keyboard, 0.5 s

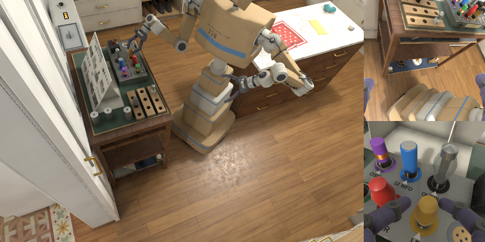R -243 1203 1294, -58 63 -52, -69 -3 73, 34, tips 0 -25 145, 0 26 146. L 336 1076 893, -70 67 24, -13 -44 89, 126, tips 0 75 146, 0 -74 147. Base. Camera 2224, 7 85 52, 100 -8 0

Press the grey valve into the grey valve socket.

R> d20 r25 s75 q1 l1 z2 thumb 0 -1 0 index 0 1 1
